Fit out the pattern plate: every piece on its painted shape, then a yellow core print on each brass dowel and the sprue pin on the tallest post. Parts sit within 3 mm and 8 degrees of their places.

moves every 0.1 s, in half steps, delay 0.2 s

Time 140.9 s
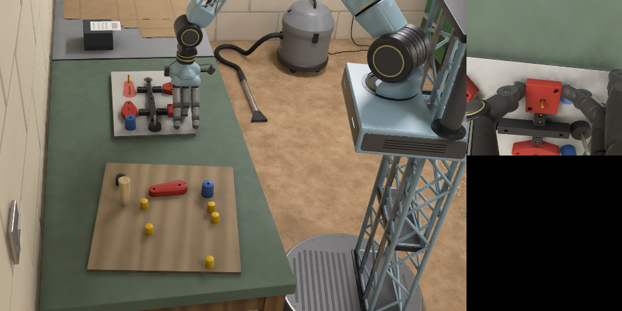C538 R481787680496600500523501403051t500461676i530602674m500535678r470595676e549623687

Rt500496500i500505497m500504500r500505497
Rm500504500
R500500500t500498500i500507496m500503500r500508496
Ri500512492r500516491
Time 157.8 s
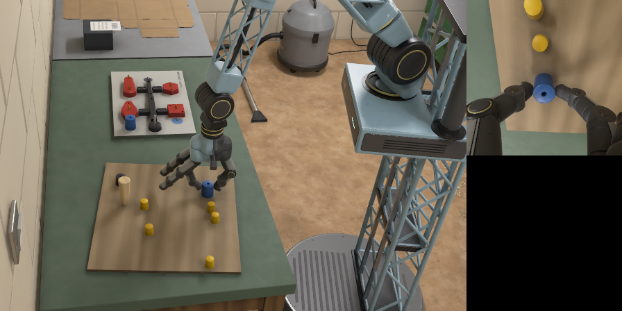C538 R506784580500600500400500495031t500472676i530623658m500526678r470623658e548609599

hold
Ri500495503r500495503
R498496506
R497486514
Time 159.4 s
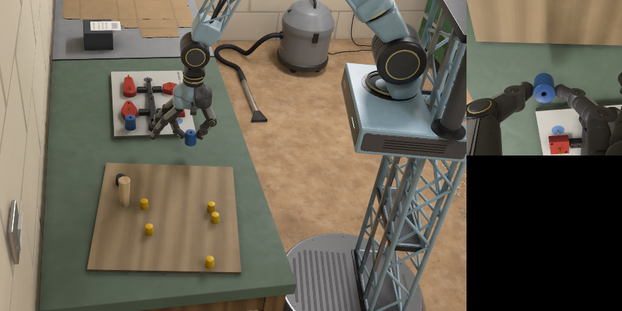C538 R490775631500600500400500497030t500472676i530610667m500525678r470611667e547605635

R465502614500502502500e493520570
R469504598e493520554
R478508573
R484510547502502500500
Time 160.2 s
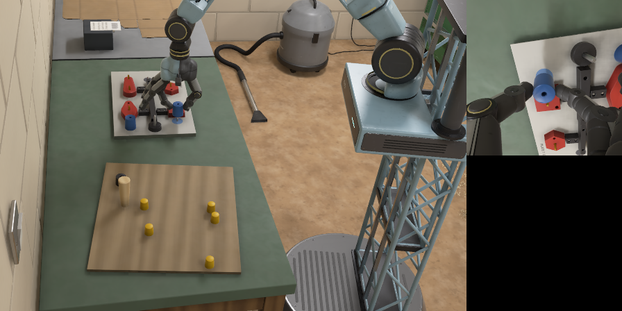C538 R478776667500600500400500501030t500472676i530610667m500525678r470611667e544612657

hold
R502504500500500502500
R502508500
R502512500
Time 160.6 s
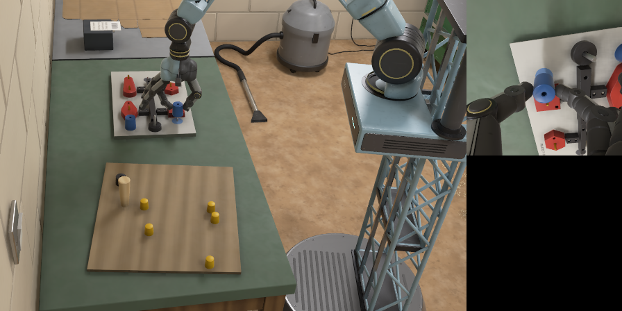C538 R478777667500600501400500501030t500472676i530610667m500525678r470611667e544612657

R500514500
R500512500
R500510500
R500508500
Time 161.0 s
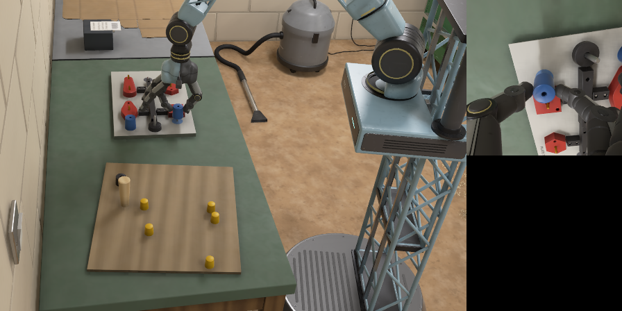C538 R479779667499600501400499501030t500472676i530610667m500525678r470611667e543613657

R500510500
R500510500
R500510500
R500508500
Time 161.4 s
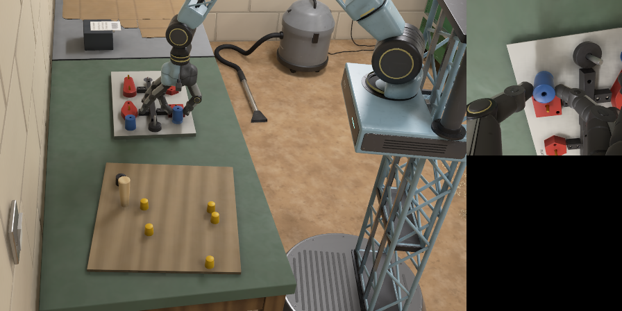C538 R479781667499600501400499501030t500472676i530610667m500525678r470611667e541615658

R500506500
R500504500
hold
hold
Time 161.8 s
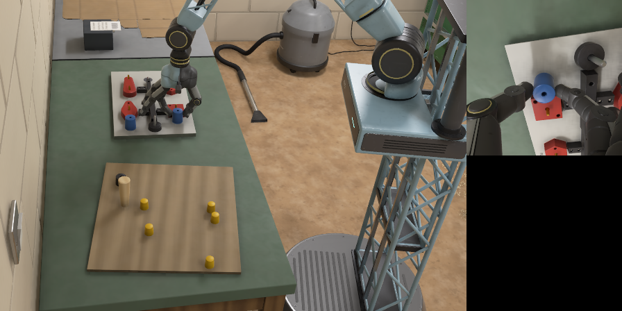C538 R478783667499600501400499501030t500472676i530610667m500525678r470611667e540616658

hold
Rt500501500m500497499
Rt500499500m500499500
Rm500501500
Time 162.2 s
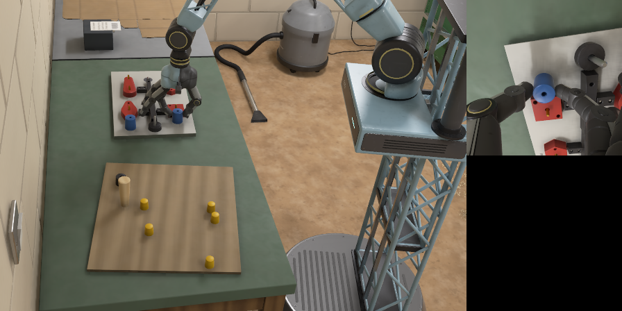C538 R478783667499600501400499501030t500472676i530610667m500525678r470611667e540616658

Rt500499500
Rt500499500m500502500
Rt500499500
Rt500497500m500503500
Rt500498500i500503498r500503498
Ri500508495m500502500r500508495
Rt500499500i500509494r500509494
R500492500i500509493m500501500r500509493
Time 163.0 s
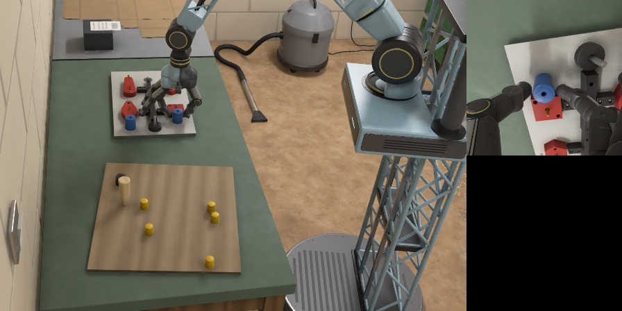C538 R478783667499600501400499501037t500469676i530611667m500529678r470611667e540616658

R500480500i500506495r500506495
R493464484i500505496r500505496
R482452457500498500500
R468452423t500499500
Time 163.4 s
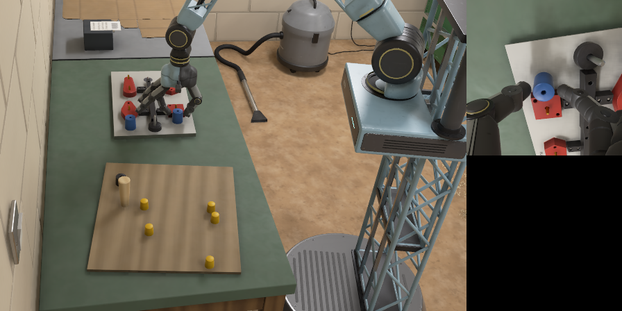C538 R478781667499600501400499501039t500468676i530622659m500530678r470622659e541615657

R457466396500498500500
R450482380
R446494376500498498500
R448500376500496498500
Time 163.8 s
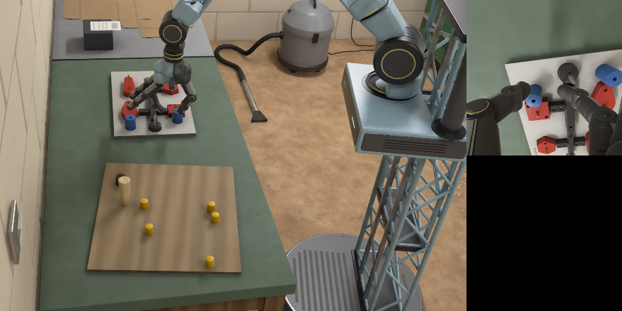C538 R473772653499600500400499499040t500467676i530625657m500530678r470625657e543611648

R448506378
R448508378498498500500
R450514376498498500500
R448516378
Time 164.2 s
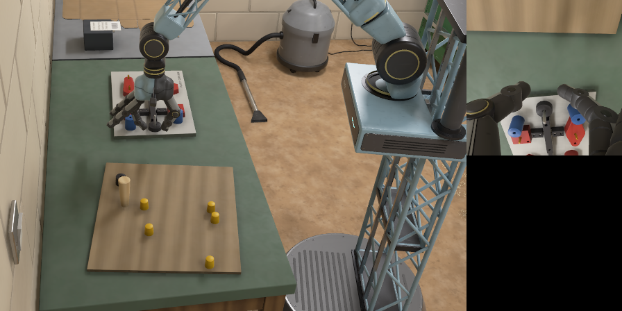C538 R461772628500600501400500498040t500467676i530625657m500530678r470625657e537615633

R450520380500496502500
R455520390
R461522408498498500500
R471520433
